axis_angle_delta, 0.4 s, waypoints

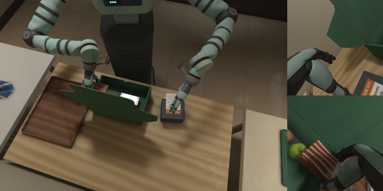R 438 -162 141, -1 0 -100, 94 -34 -1, 53, tips 13 6 105, 17 72 105, 3 73 105. L 556 240 194, 22 -14 -97, -82 51 -26, 81, tips 13 10 103, 20 -89 104, 5 -89 105. Base. Camera 818 98 903, -39 -1 -92, 2 100 -2

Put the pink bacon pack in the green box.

right position: 3.2 15.3 -2.6; rotation: 0.01 -0.11 0.99 2.5; gripper: 3.9; thumb: 0.1 1.5 -0.1; index: 0.0 -1.1 -0.1; middle: 0.0 -0.4 0.0
left position: 0.0 0.1 0.0; thumb: 0.0 0.0 0.0; index: 0.0 0.0 0.0; middle: 0.0 0.0 0.0
base: 0.0 0.0 0.0
